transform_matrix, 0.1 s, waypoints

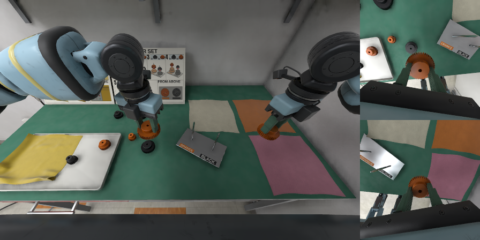R 425 -287 1013, 0 0 -100, 35 -94 0, 37. L 432 105 1007, -1 -1 -100, -34 -94 1, 43. Base. Head 0 49. Camera 191 0 1311, 66 0 -75, 0 -100 0
right matrix: 0.937 0.350 0.001 0.425 0.350 -0.937 -0.001 -0.287 0.001 0.001 -1.000 1.013; gripper: 0.037
left matrix: 0.942 -0.335 -0.010 0.432 -0.335 -0.942 -0.007 0.105 -0.007 0.010 -1.000 1.007; gripper: 0.043
base: 0.000 0.000 0.000
head: 0.001 0.849

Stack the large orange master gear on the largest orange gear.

right matrix: 0.937 0.350 0.001 0.425 0.350 -0.937 -0.001 -0.288 0.001 0.001 -1.000 1.013; gripper: 0.000
left matrix: 0.938 -0.348 -0.010 0.437 -0.348 -0.938 -0.007 0.090 -0.007 0.010 -1.000 1.007; gripper: 0.033
head: 0.000 0.848
